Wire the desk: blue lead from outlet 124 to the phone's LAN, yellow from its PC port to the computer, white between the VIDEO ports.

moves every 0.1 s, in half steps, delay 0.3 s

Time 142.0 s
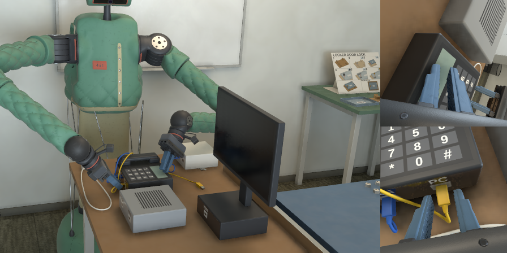C518 R443697663564573525536501407032e307597699 L482686676474569432443432454012e568673815

R476472493 L496474503
R465458491 L498446502
R461452488e475486509 L498432502
R463456489e481490506 L496440503e503478475
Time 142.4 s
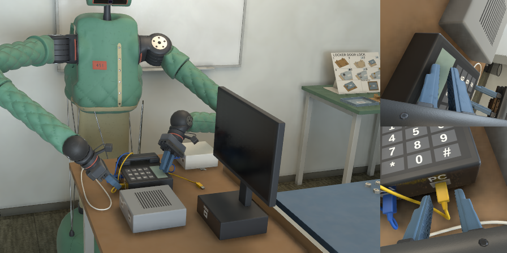C518 R441696662564573525536501407032e305597699 L482686676474569433443433453014e568673814

R472468492e487496505 L498456502
R482476493e498500500 L500468500
R489488498 L500484500
hold
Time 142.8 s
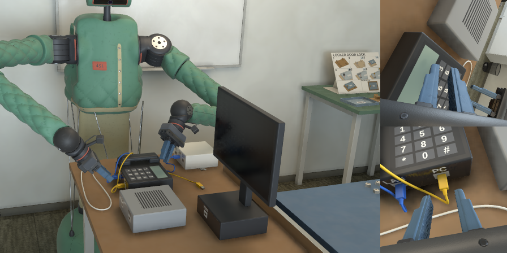C518 R434688660564573525536501407032e298592702 L482674676474569433443433453014e569669811

L498496502
hold
hold
R498498500500500498493 L510496500503502495513
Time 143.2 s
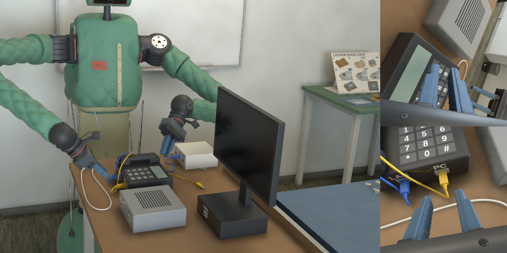C518 R431685659564573525536501407032e296590703 L482670676474570433443433453014e569667810

L522496496511504492500
R498498502500500500500 L529498490520508486500
R500496502 L532502485525510481500
L525506485528510480500
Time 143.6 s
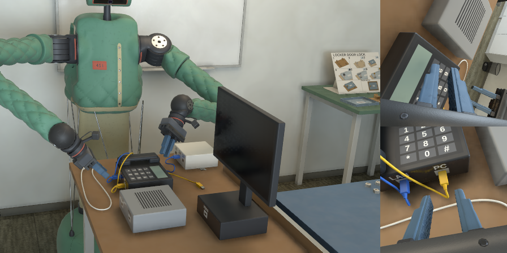C518 R431685659564572525536500407032e296590703 L483670676474570434441434453014e570666809

L517512484530510479500
L513516485530510477500
L512522489530510477500
L513524495530510477500
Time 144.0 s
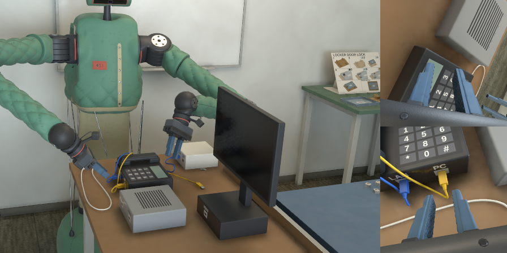C518 R432685659564572525536501407025e296590703 L489671673480584449431451447027e570659801

L518526500530508477500
L528528506530508477500
L535528513530508477500
L548530523530508477500
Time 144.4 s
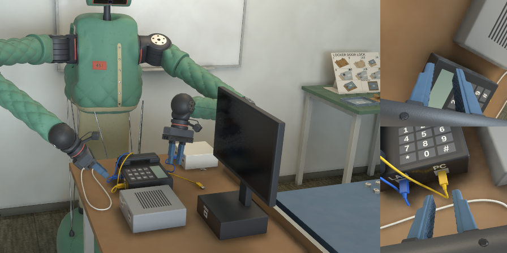C518 R432685659564572525536501407025e296590703 L492677670492595470420477445027e565653789

L557528531530508479500
L563524536527506482500e508460488
L560518534523504485500e519438494
L546510527516504489500e515444493
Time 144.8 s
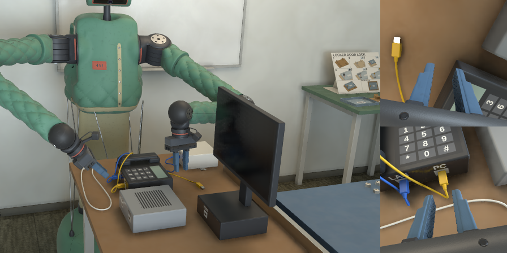C518 R431685659564572525536500407025e296590703 L500684672508599493415503448027e562648782

L530506518511502494500e505472493
L514500509
hold
L498498502500500498500
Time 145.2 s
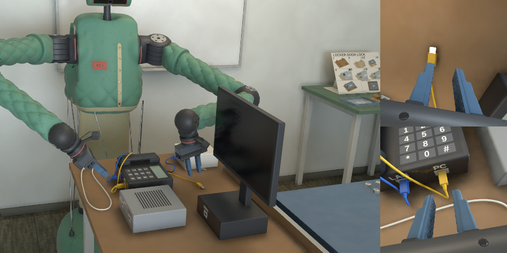C518 R431685659564572525536500407025e296590703 L513689679520598509414522453027e567637783

hold
L498496502
R496496503500500500506
R484486501498500502500 L498494500
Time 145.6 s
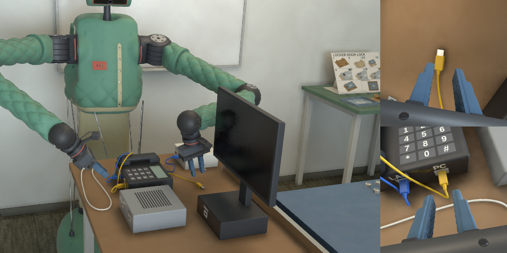C518 R431685659564572525536500407025e296590703 L515689680521597512415524454027e568636783

R469472500495500507500 L496492501
R449454500490500512500 L494488499e490492484
R433438502487500517500 L493484497e490484480
R421428502484500520500e467432527 L491480496e490480480
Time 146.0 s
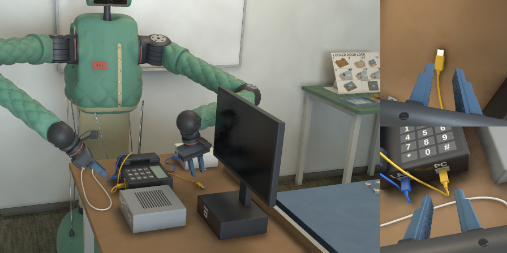C518 R429683659563573525536500407031e295589703 L515689680521597512415524454027e568636783

R421426504482502522500e459446531 L489478496e489480478
R428426509481506524500e457464531 L489476494e487486478
R439426511479510525500e461476529 L486472493e485490477
R462434514478514523500e477478519 L484472493e486478474
